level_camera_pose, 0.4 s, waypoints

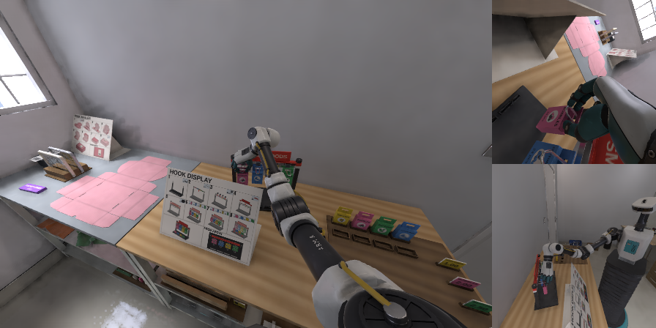R -12 469 645, -1 95 30, -100 0 -3, 24, tips 15 27 124, 23 66 125, 6 67 125, -10 40 65, -21 39 59. Base. Head -31 33. Camera 672, 1 56 83, 100 -1 0
R497617411499595530400500497024t500500500i500500500m500500500r500500500l500500500 B500500500 E500500

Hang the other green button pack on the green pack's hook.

R498617417499595530400500495031t500497501i500503500m500502500r500499501
